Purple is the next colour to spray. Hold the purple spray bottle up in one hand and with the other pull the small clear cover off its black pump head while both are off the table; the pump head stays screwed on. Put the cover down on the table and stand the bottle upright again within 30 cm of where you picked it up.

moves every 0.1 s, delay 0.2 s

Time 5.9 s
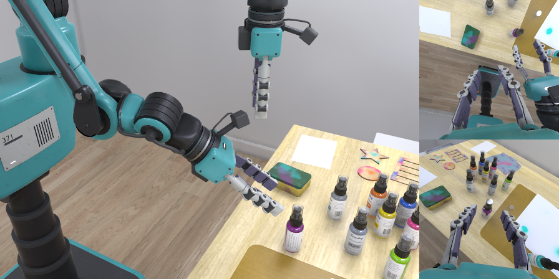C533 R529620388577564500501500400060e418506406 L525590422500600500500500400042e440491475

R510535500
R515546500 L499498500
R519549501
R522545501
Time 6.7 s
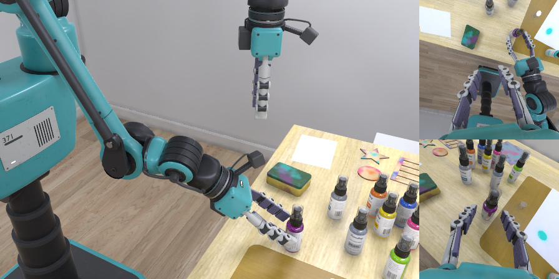C533 R539643388577564500501500400060e430529404 L525590422500600500500500400042e440491475

hold
R499498500500500500460
R499498500500500500460
R500498500500500500460
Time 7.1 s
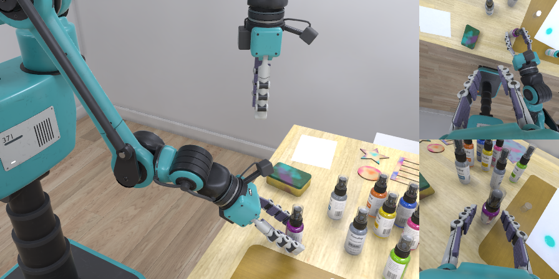C533 R541645389577564500501500400060e431531404 L525590422500600500500500400042e440491475

hold
R499499500500500500460
R499499500500500500490
R499499500500500500490
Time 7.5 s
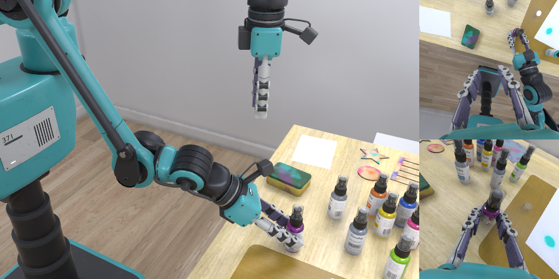C533 R541645388577564500501500400032e431531404 L525590422500600500500500400042e440491475

R499499500500500500490
hold
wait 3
R499489500 L504501492500498500500
R499478501500499500500 L510503482500494500500
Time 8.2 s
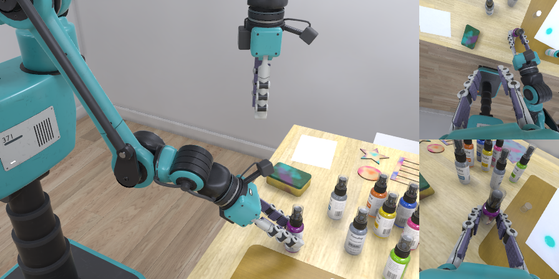C533 R541645388577564500501500400032e431531404 L525590422500600500500500400042e440491475

R498464505500495500500 L517506469500490500500
R496457510500490500500 L523508460500488500500
R495457515500486499500 L526510454500486499500
R494462518501484499500 L526510454500486499500
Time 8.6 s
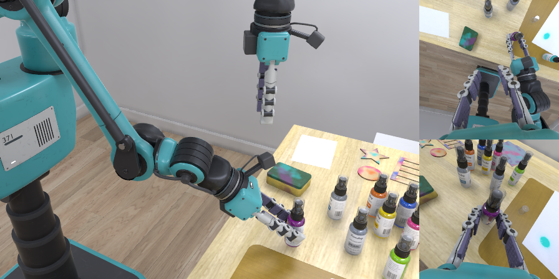C533 R541638389576565503504500400032e428523405 L529591416499600500507500400042e445498469

R495471517501485499500 L522509460500487499500
R496478514501487499500 L518507469499490499500
R497486509500491499500 L511504480499494499500
L506501490499497499500
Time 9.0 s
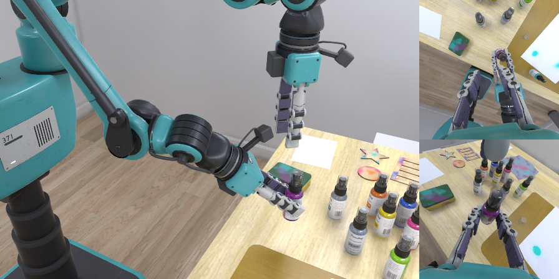C533 R540627395575565516521500402032e424516404 L538595401499600501523501403042e453513460

R498496502500498500500
hold
hold
hold
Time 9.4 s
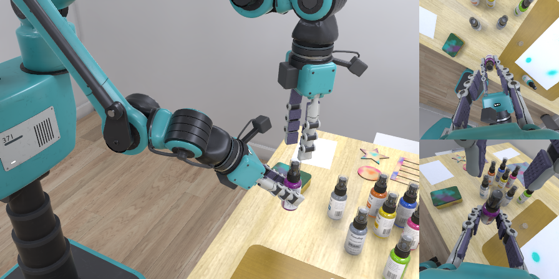C533 R539624396574564520527500404032e423515404 L541596397500600500526500404042e454516459

L499509500
L499520500
L499527499
L500526499
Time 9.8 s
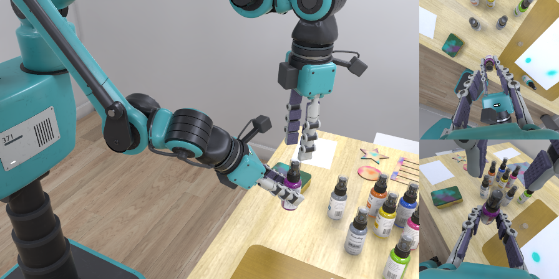C533 R539624396574564521527500404032e423515404 L541598397500600500526500404042e455517459

L499517499
hold
hold
L499498501500500500460
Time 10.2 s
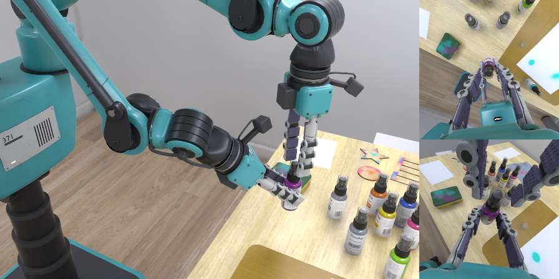C533 R539624396574564521527500404032e423515404 L541606396500600500526500404042e456519458

L499499501500500500460
L499499501500500500460
hold
L499498500500500500471
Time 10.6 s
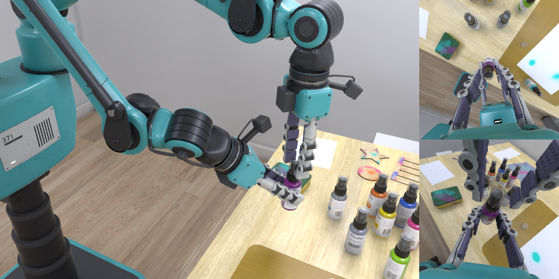C533 R539624396574564521527500404032e423515404 L541607396500600500526500404037e456520458

hold
L499498500
hold
hold
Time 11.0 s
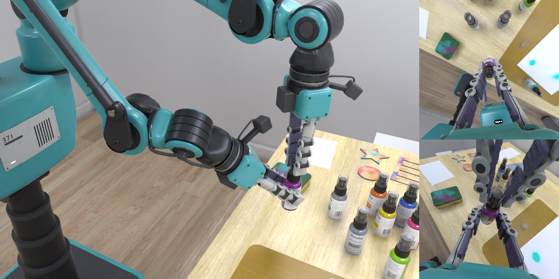C533 R539624396574564521527500404032e423515404 L541607396500600500526500404020e456520458

L499489500
L499480500
L499473500
L499474501
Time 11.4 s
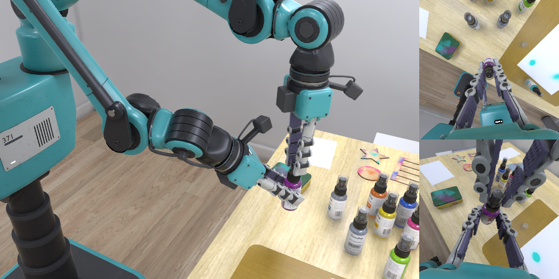C533 R539624396574564521527500404032e423515404 L541605396500600500526500404020e456519458

L499481501
hold
hold
hold
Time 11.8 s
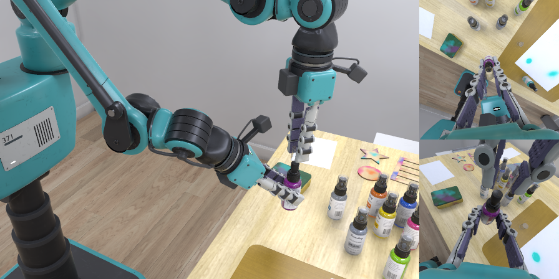C533 R539624396574564521527500404032e423515404 L541598396500600500526500404020e455517459

L497498512
L494500525500499500500
L492511538500496500500
R499498501 L491525543500493500500
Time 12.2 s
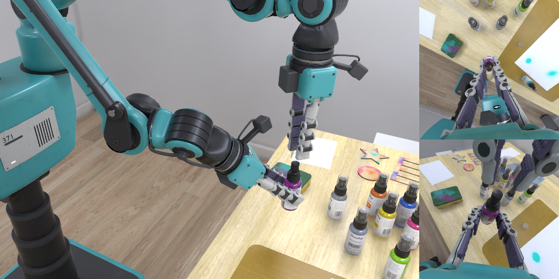C533 R539624396574564521527500404032e423515404 L541598398500600500526500404020e454514460

R500501499500502500500 L492542538500490500500
R501504497500504500500 L494554531501487501500
R501508494500505500500 L495561524501485501500
R501511492500507500500 L496564521501484501500
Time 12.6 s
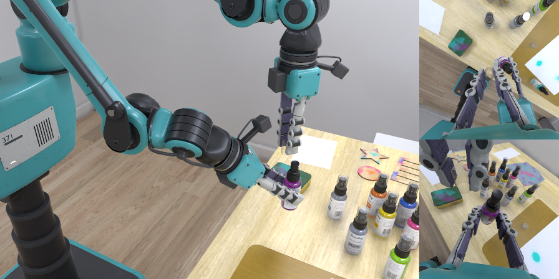C533 R539625396574564520526500403032e424516404 L538608411501600499535499406020e454509465

R501514491500508500500 L495564520500484500500
R501516490499510500500 L495562519500485500500
R501518489499511500500 L496556514500489500500
R501519489500512500500 L498547509
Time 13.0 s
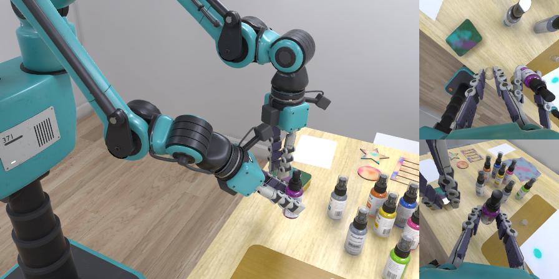C533 R540629393575564514518500402032e425519404 L537630418500600500551500414020e459517465

R502521490500511500500 L498536504
R501521491500509500500 L498525502500499500522
R500519494500506500500 L498513500
R499516496
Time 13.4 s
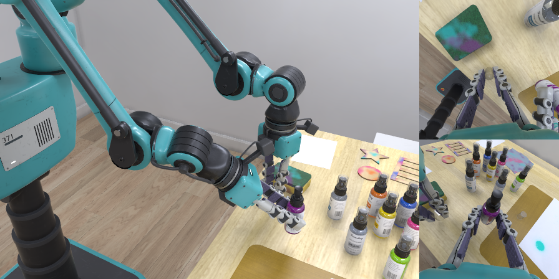C533 R541636390576564505506500400032e428523405 L537645422500600500558500418020e462525464

R499513498 L499500500
R499511499
R499509500
R499507500500500500528
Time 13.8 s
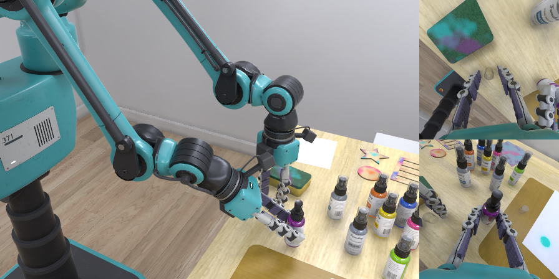C533 R541642389577564501501500400032e430529405 L537649422500600500558500419042e463527463

hold
R499501500
hold
hold
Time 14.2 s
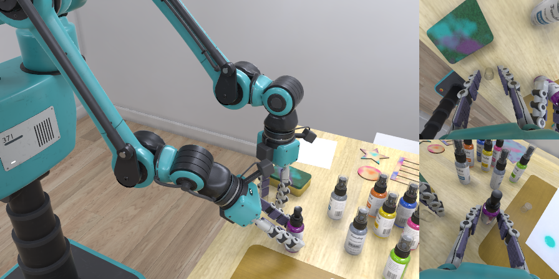C533 R542645388577564501501500400059e431531404 L537649422500600500558500419042e463527463

hold
R491491500 L499489500
R482483500 L499478500
R473471500 L499464500
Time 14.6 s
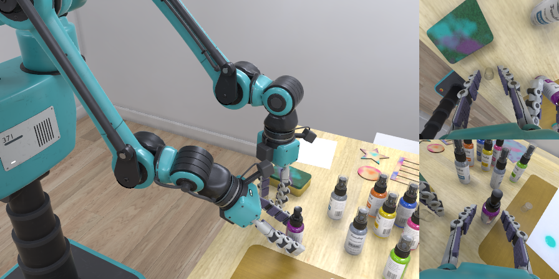C533 R541646388577564501501500400060e431531404 L537649422500600500558500418042e463527464

R468461500 L498455500
R467452500 L498448500
R468448501 L499445500
R469447501 L499445500
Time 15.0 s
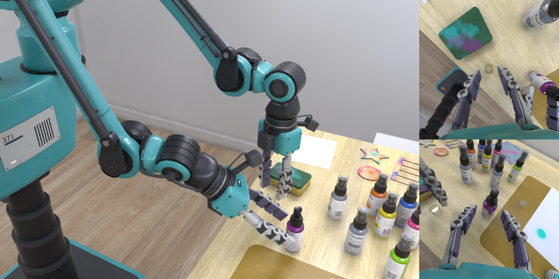C533 R533636388577564501501500400060e425518404 L537637422500600500558500418042e460518465

R472450500 L499449500
R476459500 L499459500
R482469500 L499469500
R490481500 L499482500
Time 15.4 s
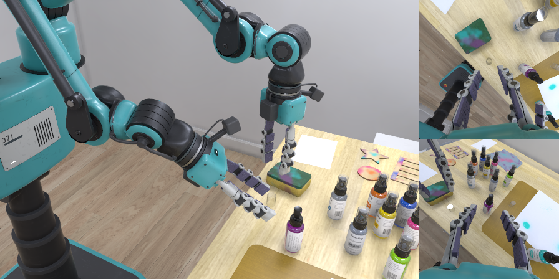C533 R524621388576564501501500400060e417505405 L537622422500600500558500418042e456510468

L500491500
hold
hold
hold
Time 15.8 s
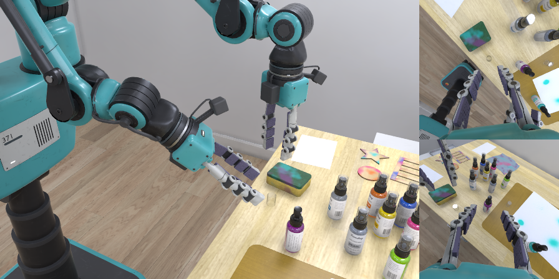C533 R519613388576564501501500400060e411498406 L537614422500600500558500418042e454507469

L498498501
hold
hold
hold
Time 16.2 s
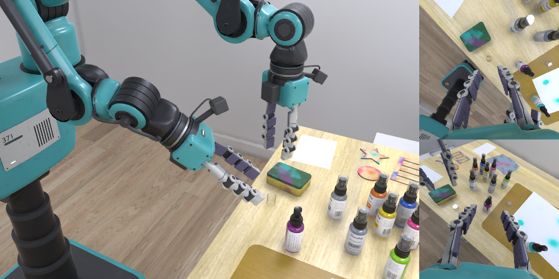C533 R520613388577564501501500400060e411498406 L537614422500600500558500418042e454506469

hold
hold
hold
hold
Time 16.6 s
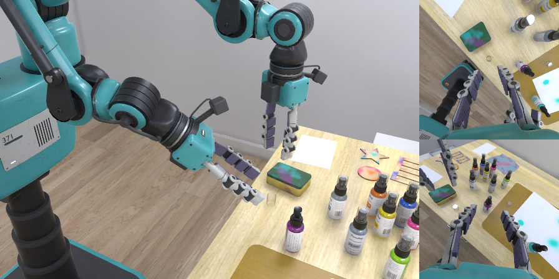C533 R520613388577564501501500400060e411498406 L537614422500600500558500418042e454506469

hold
hold
hold
hold
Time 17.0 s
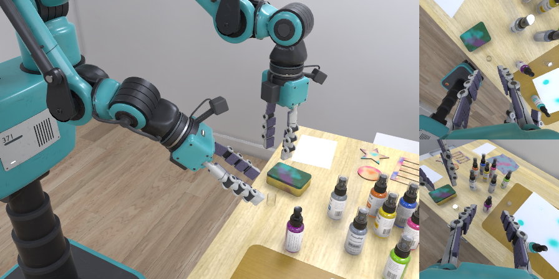C533 R520613388577564501501500400060e411498406 L537614422500600500558500418042e454506469

done
